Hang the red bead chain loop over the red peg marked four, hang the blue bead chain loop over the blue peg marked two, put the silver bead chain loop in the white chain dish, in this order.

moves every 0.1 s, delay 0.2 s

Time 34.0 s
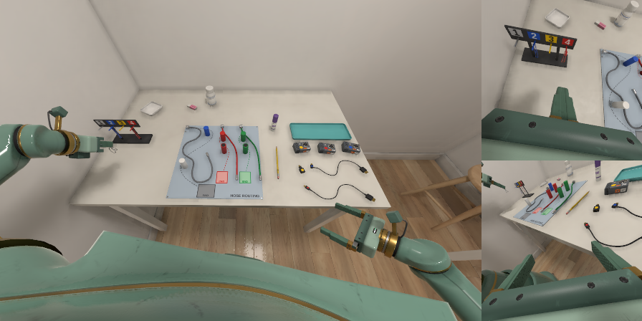C554 R572634290431544558570517570110e613580192 L380611347506579561600500491000e367563242

B509508462
B512511450
B514513440
B517515431
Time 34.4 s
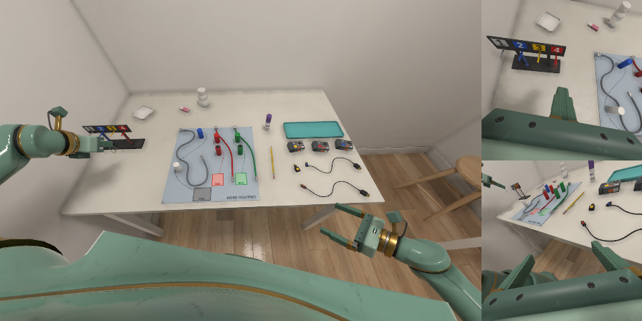C554 R572634290431544558570517570110e611580191 L380611347506579561600500491000e367563245

B518516425
B519517422
B519517421
B519517425
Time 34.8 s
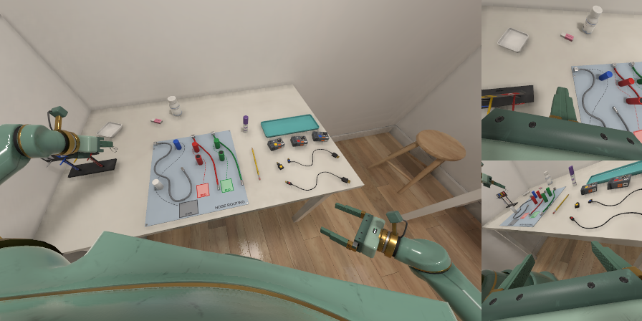C554 R573634290431544558570517570110e613580192 L380611347506579561600500491000e367563242

B518516427
B516514435
L500499499 B514512444
B511510456
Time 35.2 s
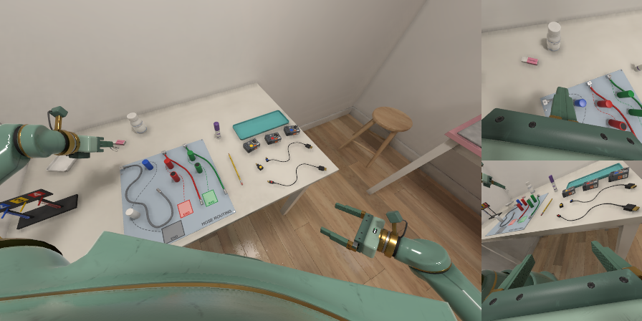C554 R573634290431544558570517570110e613580192 L380611347506579561600500491000e367563242

B508507468
B504505480
hold
hold
